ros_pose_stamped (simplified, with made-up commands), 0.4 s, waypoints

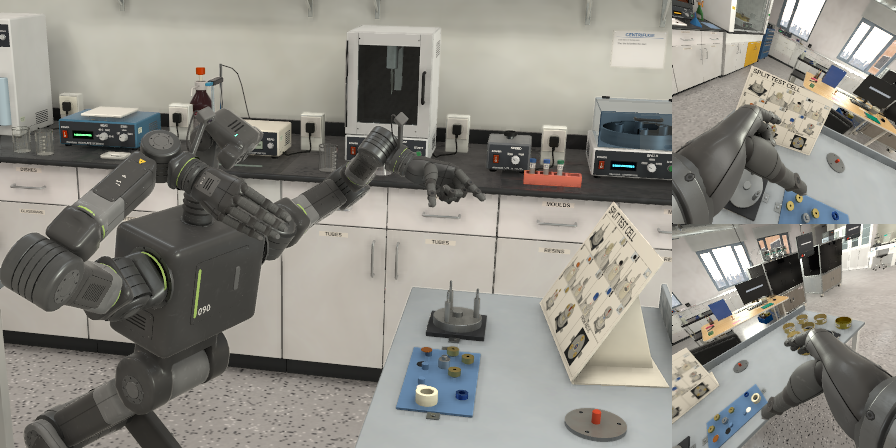R 367 -138 373, 52 63 -58, 82 -56 13, 96, tips 15 -12 123, 21 106 124, 4 106 125, -13 107 122, -28 104 102. L 447 378 302, 73 -46 -51, -54 -84 -1, 72, tips 15 12 123, 15 -106 124, 6 -44 74, -10 -40 66, -21 -39 59. Base. Camera 1323 -1306 819, -55 78 -29, 81 58 1
right_pose: {position: {x: 0.3672, y: -0.1380, z: 0.3732}, orientation: {x: -0.771, y: -0.441, z: -0.429, w: 0.163}}
right_gripper: {position: 0.0960}
right_thumb: {thumb_x: 0.0149, thumb_y: -0.0120, thumb_z: 0.1231}
right_index: {index_x: 0.0211, index_y: 0.1056, index_z: 0.1242}
right_middle: {middle_x: 0.0039, middle_y: 0.1063, middle_z: 0.1253}
right_ring: {ring_x: -0.0126, ring_y: 0.1067, ring_z: 0.1216}
right_little: {little_x: -0.0282, little_y: 0.1043, little_z: 0.1022}
left_pose: {position: {x: 0.4468, y: 0.3776, z: 0.3016}, orientation: {x: 0.832, y: -0.248, z: 0.478, w: 0.135}}
left_gripper: {position: 0.0719}
left_thumb: {thumb_x: 0.0151, thumb_y: 0.0123, thumb_z: 0.1230}
left_index: {index_x: 0.0153, index_y: -0.1056, index_z: 0.1238}
left_middle: {middle_x: 0.0060, middle_y: -0.0436, middle_z: 0.0745}
left_ring: {ring_x: -0.0100, ring_y: -0.0402, ring_z: 0.0664}
left_little: {little_x: -0.0211, little_y: -0.0393, little_z: 0.0595}
base: {forward: 0.0000, left: 0.0000, turn_left: 0.000}

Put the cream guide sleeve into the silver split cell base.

right_pose: {position: {x: 0.3687, y: -0.1384, z: 0.3725}, orientation: {x: -0.771, y: -0.441, z: -0.429, w: 0.163}}
left_pose: {position: {x: 0.4946, y: 0.2792, z: 0.2201}, orientation: {x: 0.843, y: -0.366, z: 0.366, w: 0.147}}
left_gripper: {position: 0.0716}
left_thumb: {thumb_x: 0.0150, thumb_y: 0.0119, thumb_z: 0.1231}
left_index: {index_x: 0.0156, index_y: -0.1056, index_z: 0.1242}
left_middle: {middle_x: 0.0062, middle_y: -0.0438, middle_z: 0.0739}
left_ring: {ring_x: -0.0101, ring_y: -0.0403, ring_z: 0.0666}
left_little: {little_x: -0.0216, little_y: -0.0392, little_z: 0.0594}
